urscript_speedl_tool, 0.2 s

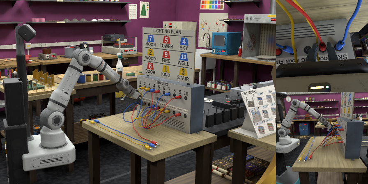R 24 620 2417, 56 70 44, -61 0 79, 26. Base. Camera 1587, 0 22 98, 100 0 0

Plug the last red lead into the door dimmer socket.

speedl(in_tool([-0.002, -0.001, -0.088, 0.00, 0.00, 0.00]), a=5)
rq_move(194)
set_base([0.000, 0.000, 0.00])
